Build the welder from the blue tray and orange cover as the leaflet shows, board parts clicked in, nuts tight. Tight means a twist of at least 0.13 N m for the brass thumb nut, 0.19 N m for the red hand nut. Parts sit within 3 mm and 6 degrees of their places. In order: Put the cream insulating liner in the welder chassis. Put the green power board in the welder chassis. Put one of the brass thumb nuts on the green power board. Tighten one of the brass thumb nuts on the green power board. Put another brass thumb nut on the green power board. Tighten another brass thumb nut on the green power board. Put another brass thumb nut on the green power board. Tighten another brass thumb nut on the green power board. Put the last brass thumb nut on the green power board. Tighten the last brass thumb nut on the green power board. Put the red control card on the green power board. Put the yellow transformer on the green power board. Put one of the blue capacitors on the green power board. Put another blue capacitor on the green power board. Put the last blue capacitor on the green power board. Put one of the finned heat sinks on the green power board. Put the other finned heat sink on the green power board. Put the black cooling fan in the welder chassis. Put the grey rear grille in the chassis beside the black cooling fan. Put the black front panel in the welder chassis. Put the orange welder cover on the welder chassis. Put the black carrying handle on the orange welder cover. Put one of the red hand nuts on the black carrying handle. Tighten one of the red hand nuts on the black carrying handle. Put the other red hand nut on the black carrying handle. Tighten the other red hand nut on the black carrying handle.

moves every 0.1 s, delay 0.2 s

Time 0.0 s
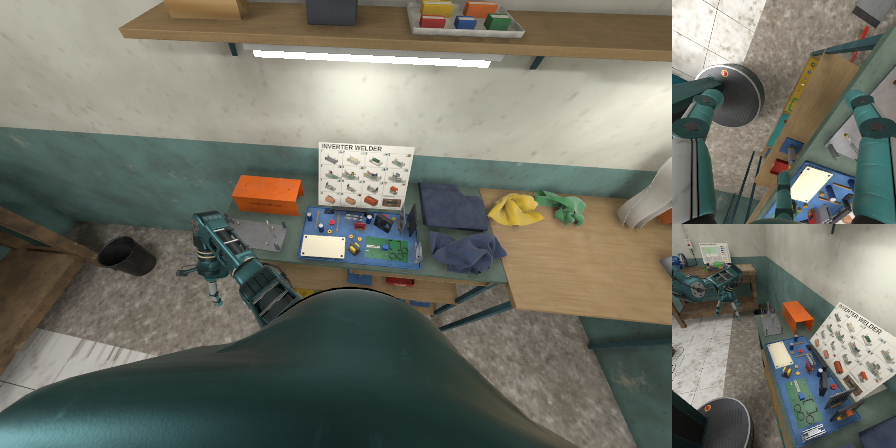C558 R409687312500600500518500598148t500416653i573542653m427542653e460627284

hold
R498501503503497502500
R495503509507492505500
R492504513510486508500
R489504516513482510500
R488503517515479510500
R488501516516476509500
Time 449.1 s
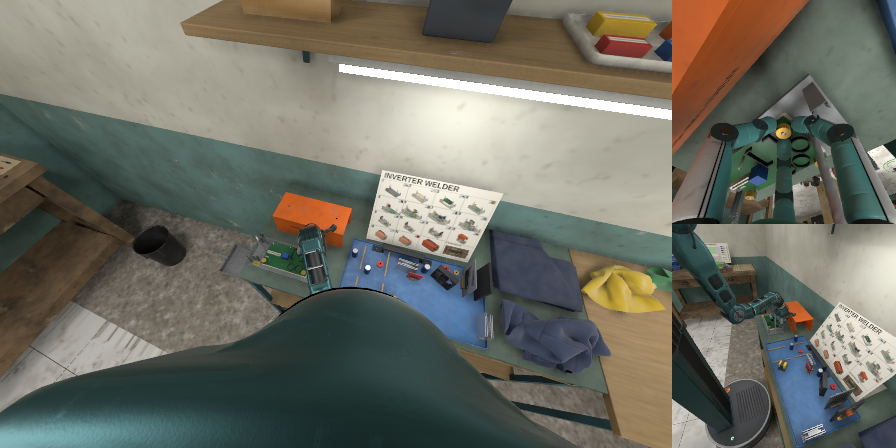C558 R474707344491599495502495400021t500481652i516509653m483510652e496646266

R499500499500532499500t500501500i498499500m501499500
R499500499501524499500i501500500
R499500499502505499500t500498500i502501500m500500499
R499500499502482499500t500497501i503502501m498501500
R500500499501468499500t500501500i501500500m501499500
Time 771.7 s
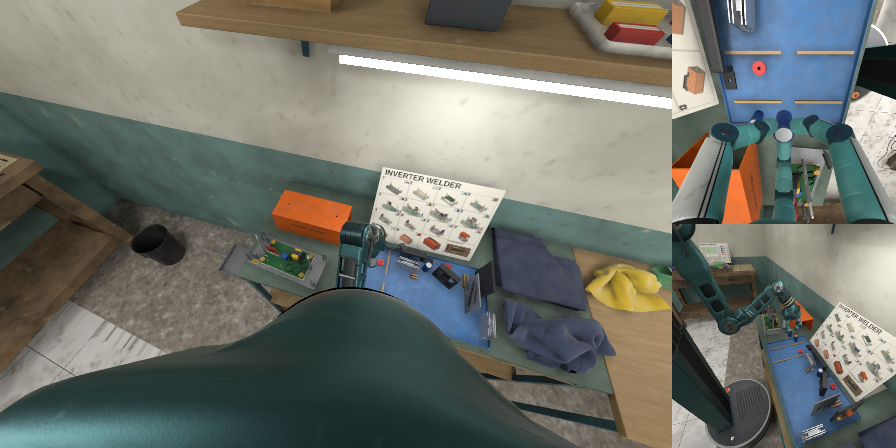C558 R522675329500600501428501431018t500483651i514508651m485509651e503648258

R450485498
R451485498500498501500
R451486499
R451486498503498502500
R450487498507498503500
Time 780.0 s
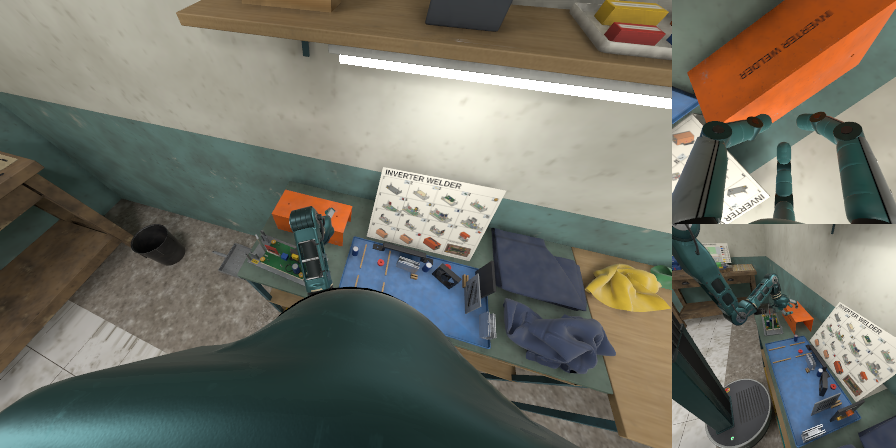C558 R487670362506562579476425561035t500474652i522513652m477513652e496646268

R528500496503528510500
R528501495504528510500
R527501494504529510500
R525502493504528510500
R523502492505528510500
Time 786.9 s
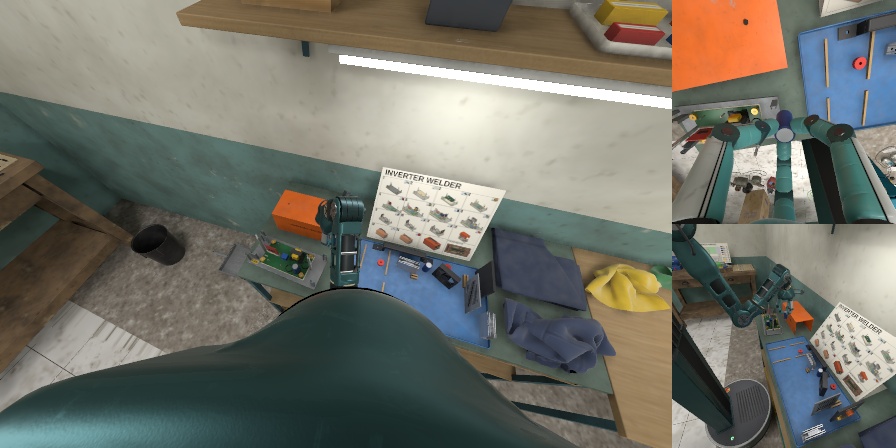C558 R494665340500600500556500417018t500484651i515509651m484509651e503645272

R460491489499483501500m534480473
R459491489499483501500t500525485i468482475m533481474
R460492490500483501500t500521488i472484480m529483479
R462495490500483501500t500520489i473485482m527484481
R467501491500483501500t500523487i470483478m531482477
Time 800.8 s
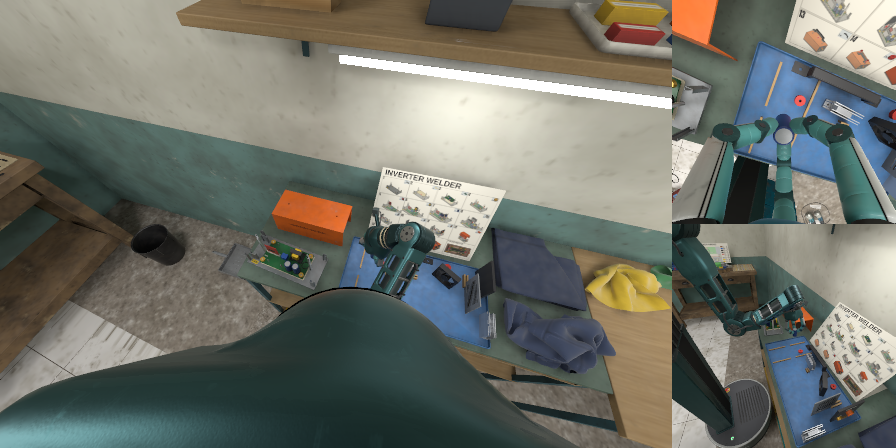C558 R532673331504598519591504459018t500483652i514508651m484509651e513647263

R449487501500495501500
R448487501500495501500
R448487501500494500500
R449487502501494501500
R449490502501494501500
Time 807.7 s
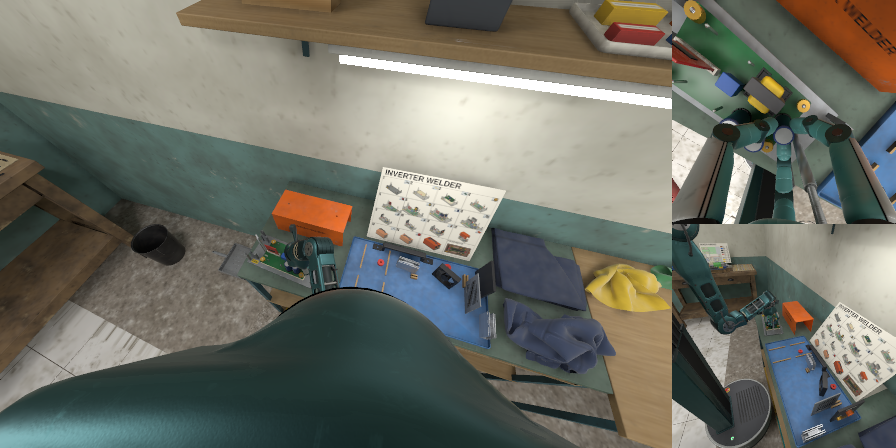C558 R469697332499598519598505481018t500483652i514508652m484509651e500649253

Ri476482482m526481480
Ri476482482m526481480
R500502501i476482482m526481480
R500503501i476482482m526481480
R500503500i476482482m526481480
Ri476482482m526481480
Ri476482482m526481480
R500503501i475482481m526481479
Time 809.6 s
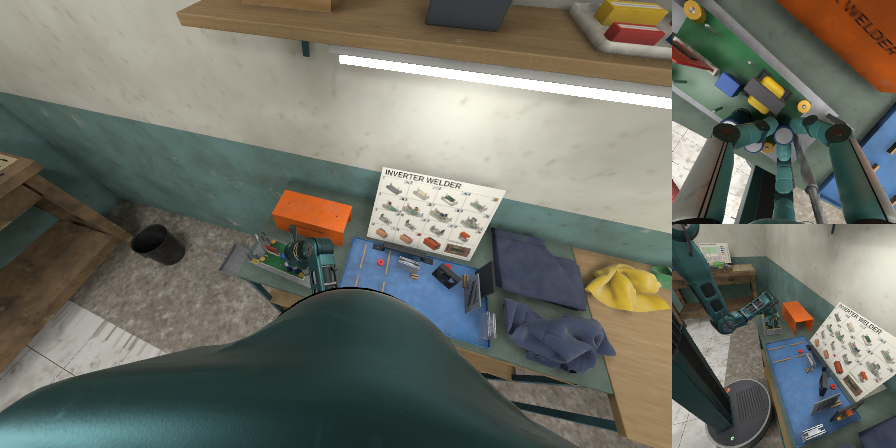C558 R469697332498598519598505481018t500483652i514508652m484509651e500649253

R500508500i474481480m527480479
R500508500i473480479m528480478
Rt500527484i472480478m529479477
Rt500528483i471479477m530479476
R500508500i471479477m530479476
Ri471479477m530479476
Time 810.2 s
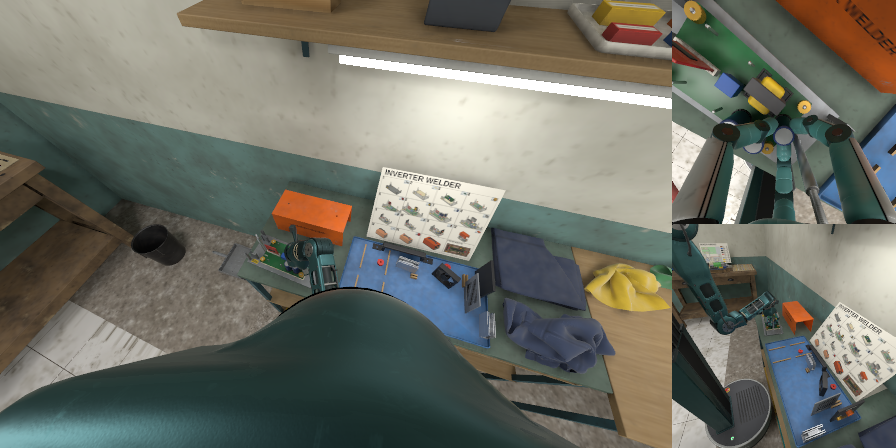C558 R469697332498598520598506482018t500483652i514508651m484509650e500649254

Rt500527484i471479477m530479476
R499501501500500500500t500527483i468482474m531482477
R500503501
R500505501t500524486i472484479m527484481
R500506500500500499500t500510495i487493493m513493494
Rt500499500i500500501m501500500
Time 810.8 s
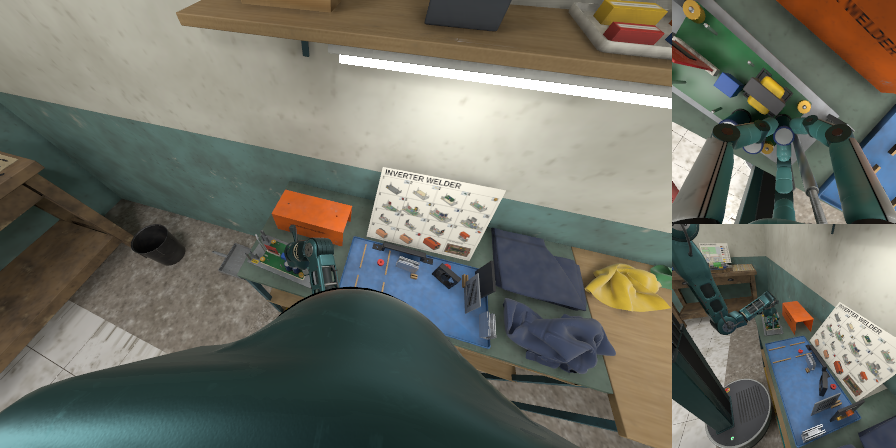C558 R469697332498598520598506482018t500483651i514508651m484509650e500649253

Rt500499500i501500500m499500500
R500506501499500500500t500499500i501501500m499501500
Rt500499500i501501499m499501500
Rt500495500i504502500m497502500
Rt500493500i506503500m495503500
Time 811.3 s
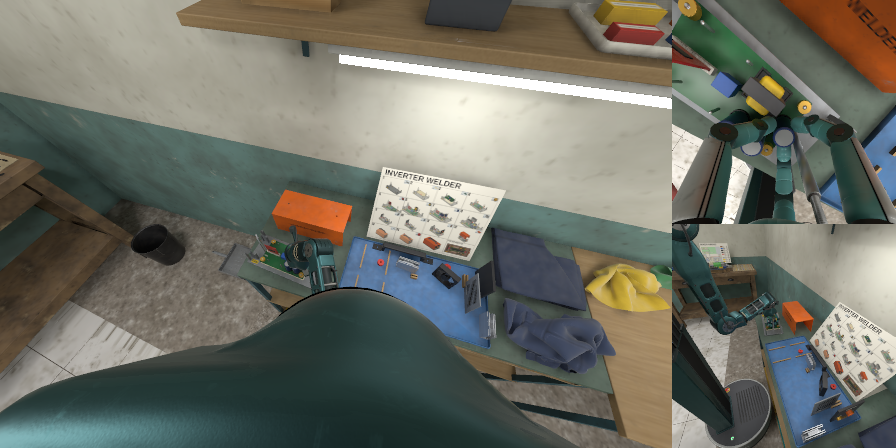C558 R469698332499598520598505482022t500481652i516509652m482510651e500649253

Rt500492500i505503501m494504501
Rt500493501m497502502
Rm500500501
Rt500495501i501501500
hold
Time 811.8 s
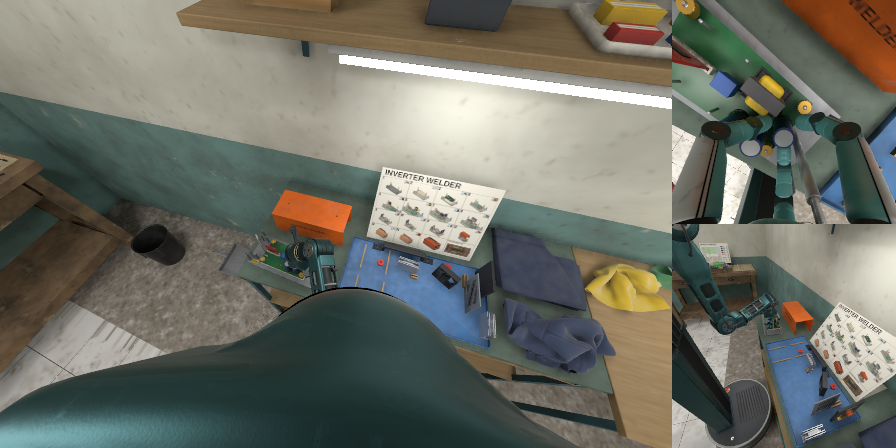C558 R469699332499598519598505482036t500474651i522513652m476514652e500649253

Rt500496502
hold
R499499501
R499488501
R499474501t500494501i502501500m498501500
R505463501500501500500t500491500i506503500m494503500
R513459500499502501500t500495499
R528470500499505502500t500499499
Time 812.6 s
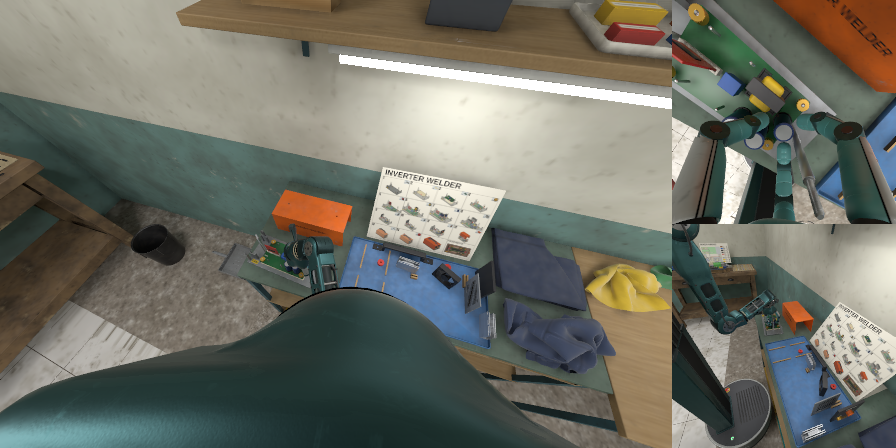C558 R469695331499598519598505482038t500471653i523513652m477513652e500649253

R542487500498509503500t500502499
R549499500497510503500t500502500
R550503501497510503500
R550505501497510503500
R550505500497510502500
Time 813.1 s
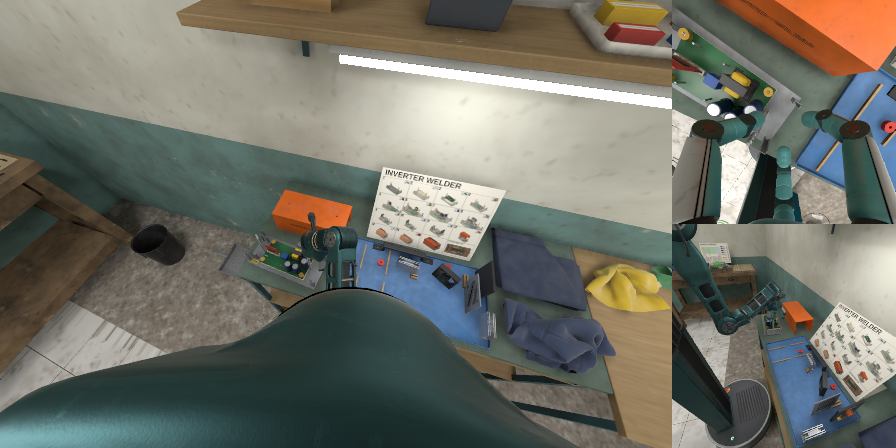C558 R486681332496598518595509470050t500466652i528516652m471517652e503649255

R550505500497510502500
R550504500497510502500
R551504501497510502500
R550505501497510502500
R550505500497510502500
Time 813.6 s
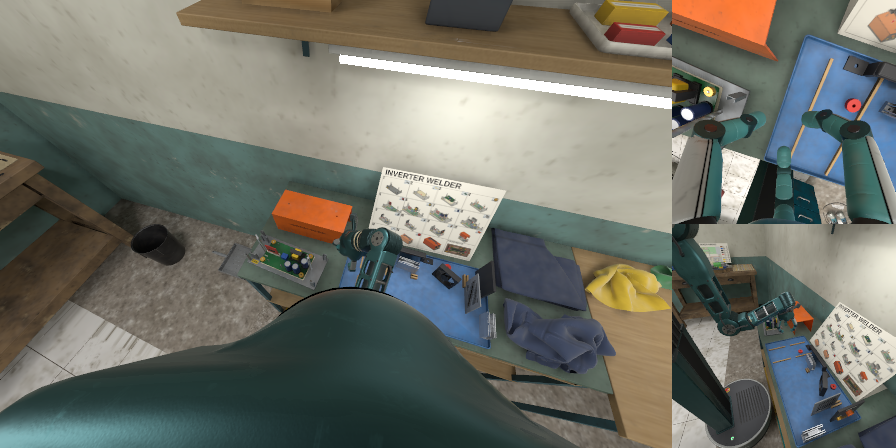C558 R514683332493599513587513452050t500467653i528516652m471517652e508648258

R550504500497510502500
R550504501497510502500
R550504501497510502500
R549504500497510502500
R548504500497509501500
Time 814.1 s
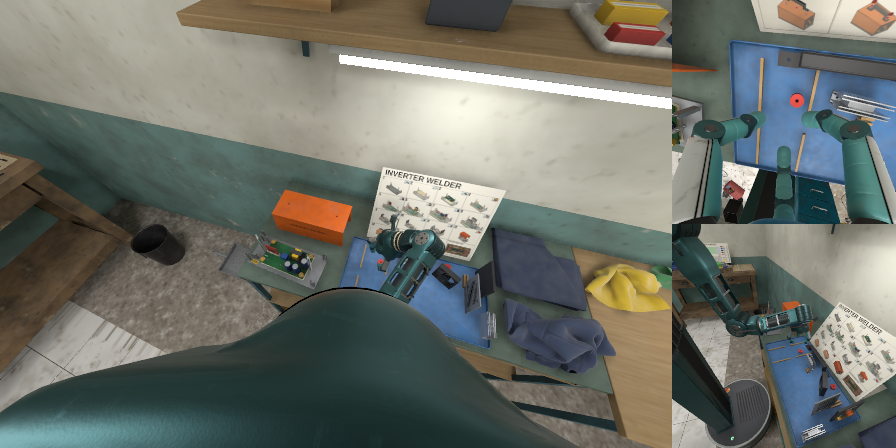C558 R539686332490599510577514438050t500467653i528516652m471517652e520645266

R544503500497508501500
R537503500498507501500
R525506500498505500500
R514509500499503500500
R505507500
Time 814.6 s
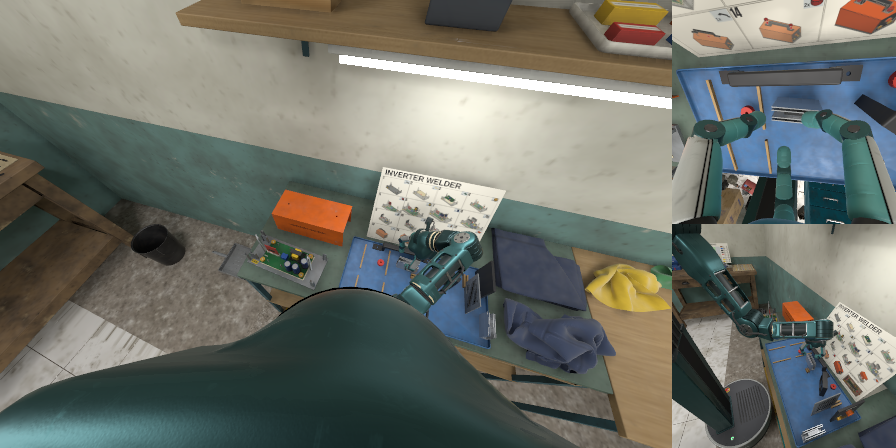C558 R566688333487599506563513424050t500467653i528516652m471517652e535638273

hold
hold
R500500500
hold
hold
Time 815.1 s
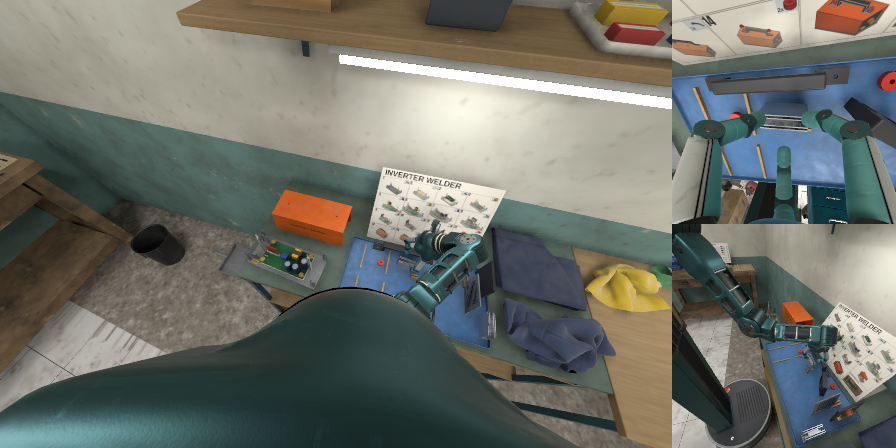C558 R570691333487599505561513422050t500467653i528516652m471517652e538636274

hold
R501510501
R501520502
R501521502499500499500
R501516501
R500509500
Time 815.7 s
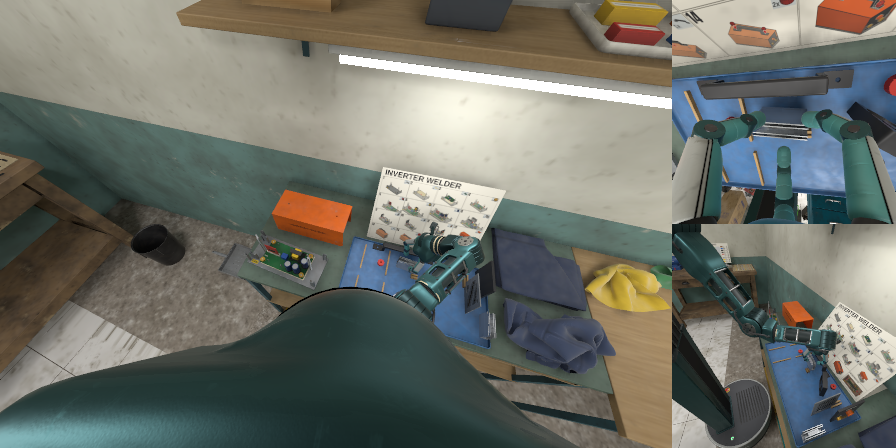C558 R570696333487599505561512422050t500467653i528516652m471517652e538635274

hold
hold
Rt500503500i498499500m502499500
Rt500505500i493496500m507496500
Rt500505500i496498500m509495500
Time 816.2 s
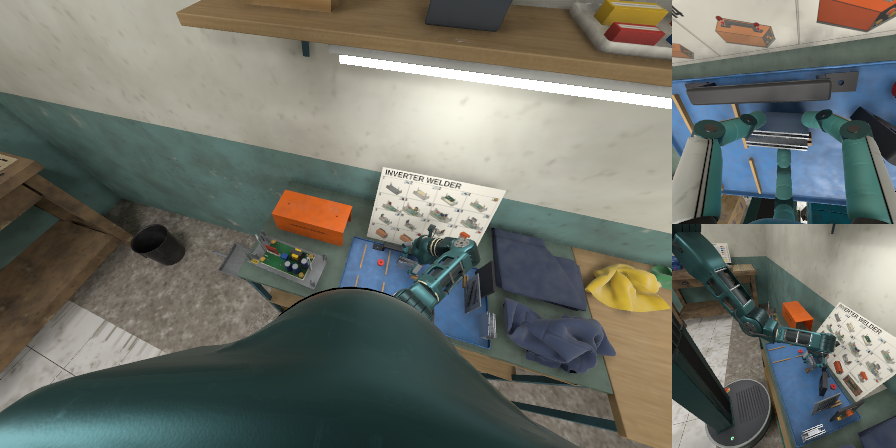C558 R570700333488599505562511422050t500467653i528516652m471517652e538635275

Rt500505500i496498500m504498500
Rt500505500i496498500m504498500
Rt500503499i496498499m504497499
Rt500512494i484491492m517490491
Rt500518491i477487486m525485485
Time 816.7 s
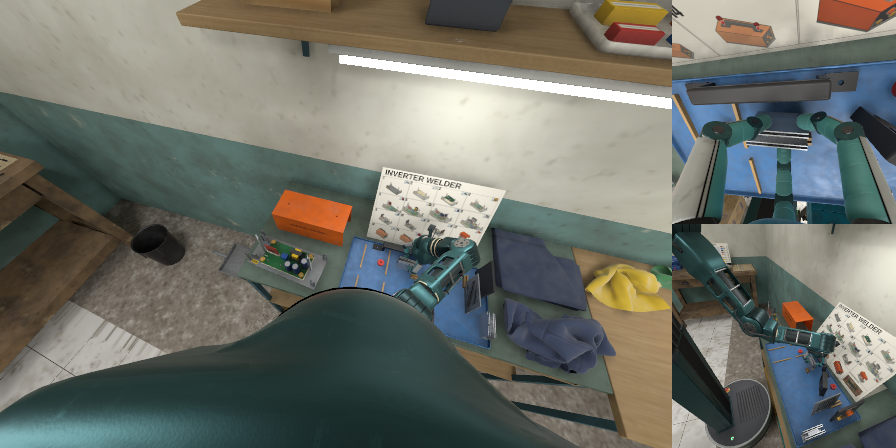C558 R570700333488599505562511422036t500474653i523513652m477513653e538635275

Rt500518491i477487486m526485484
Ri481489489
Rt500510495i484491490
Rt500507496i486492492m527485485
Rt500506497i488493493m526485486
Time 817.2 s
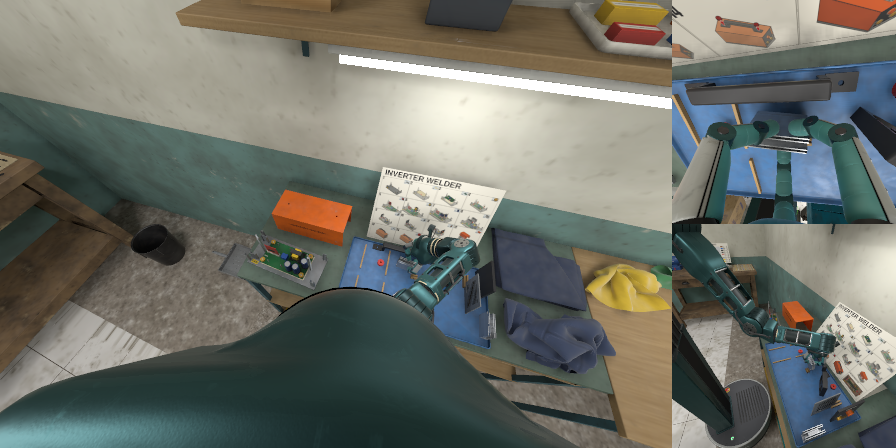C558 R570700333488599505562511422022t500485648i513507648m476514653e538635275

Rt500505498i489493494m525486487
hold
R500497500t500505498i490494494m524486488
R500484500t500504498i491495495m523487489
R498471500t500503499i492496496m521488490
R487466502t500502499i493496496m520488490
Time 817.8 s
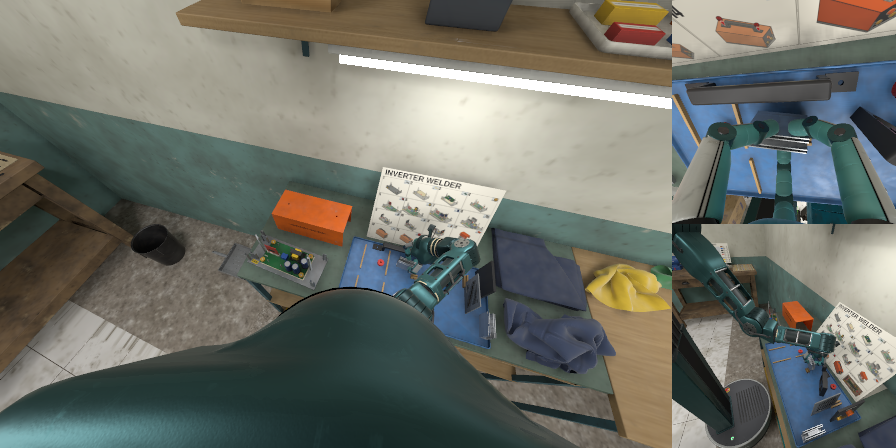C558 R570699333488599505562511422022t500484648i513507648m476514653e538635275

R473469504500500501500t500503498i492495495m522488489
R461480506t500505497i491495494m523487488
R453492508t500506497i489494494m524486487
R450497508m525486487
R450497508t500507497i488493493m526485486
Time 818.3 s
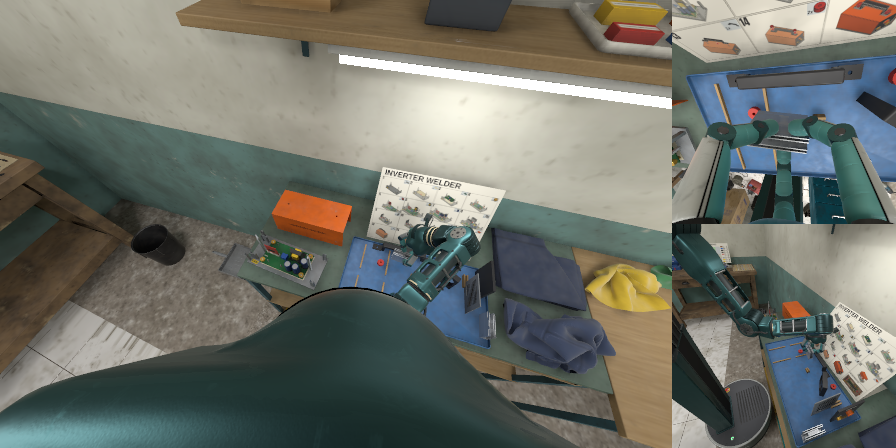C558 R560684335487599505561512422022t500484648i513507648m476514653e531639273

R450496508
R451496508t500506497m525485487
R451497508t500505497i490494493m524486487
R450497508i490494494m524486488
R450497508t500504498i491495494m523487488
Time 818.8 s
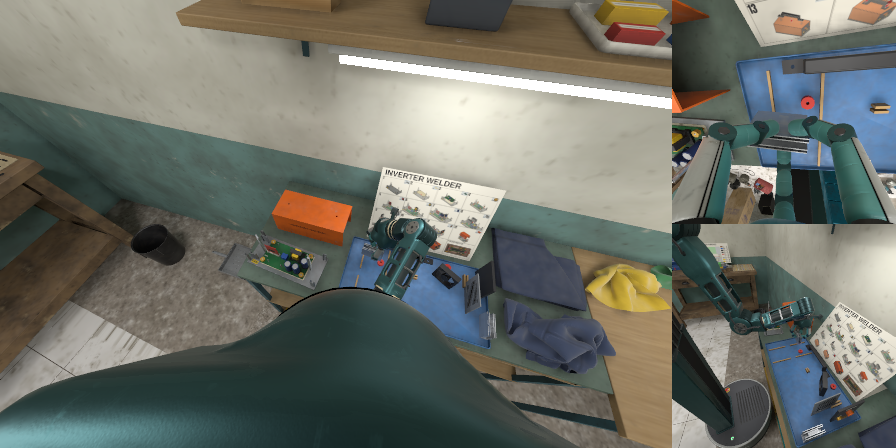C558 R532683339488599505561511422022t500485648i513507648m476514653e517645268

R451496508t500505498i490494494m524486488
R451497508t500506497i489494493m525486486
R451497508
R451496508m525486487
R450496508t500505497
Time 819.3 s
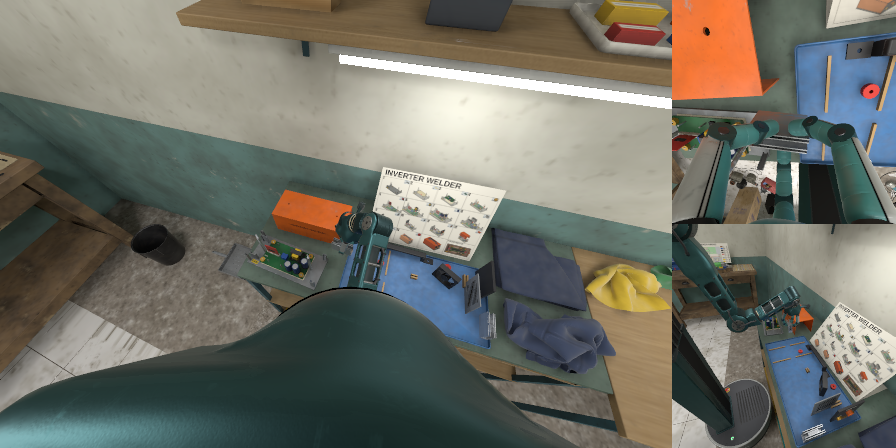C558 R505681343488599504561511422022t500484648i513507648m476514653e508646266

R450496508
R451496508
R451496508t500506497i488493493m526485486
R451497508t500507497i487492492m527484485
R451497508t500508496i486492491m528484484
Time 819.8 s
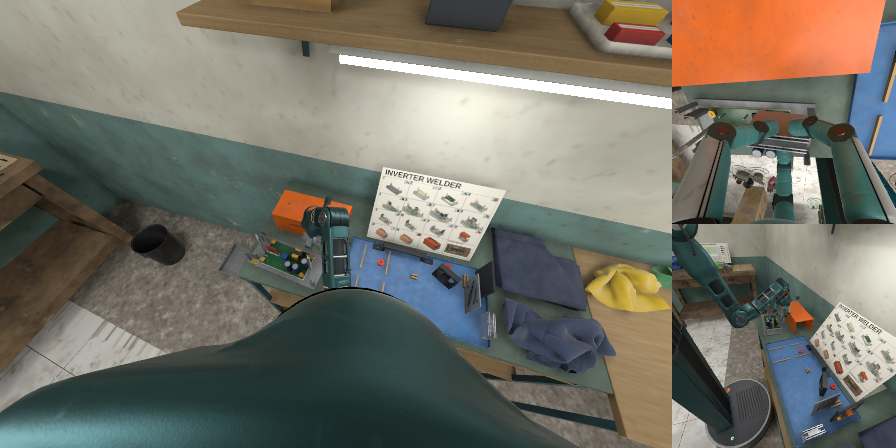C558 R477679348488599505561511422022t500484648i513507648m476514653e500646269

R454498507
R465508505i487492492m527484485
R478518504t500506497m526485486
R490520502i488493493
R498516500
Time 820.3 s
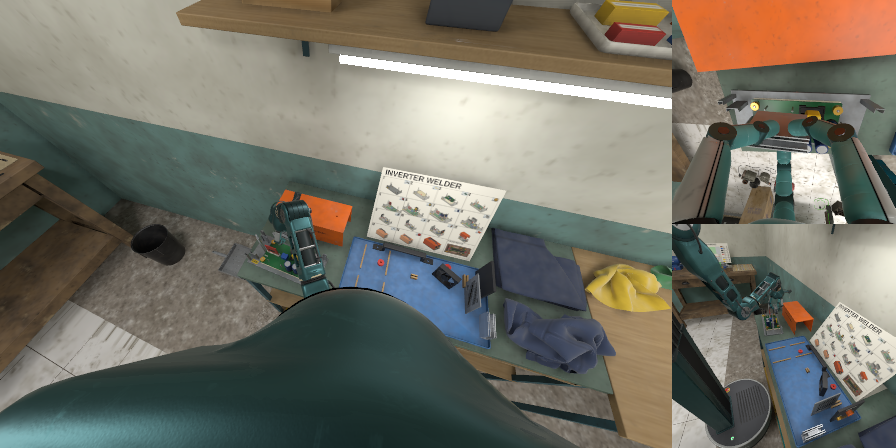C558 R452680351488599505561511422022t500485648i513507648m476514653e492643275

R501509499
R501503500
hold
R501500499500501500500
Rm525485486
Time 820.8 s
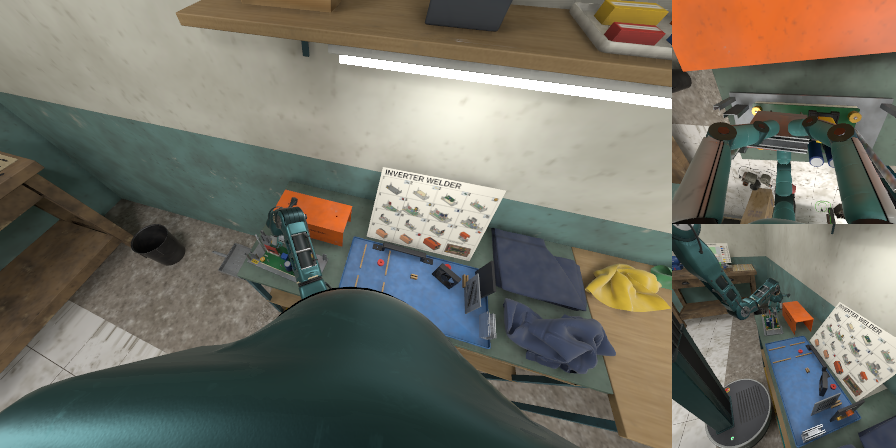C558 R449687352487599505561512422022t500485648i513507648m476514653e491643274

R500499500
hold
hold
R500500500
R500502500499499501500i489493493
R501503501497498502500
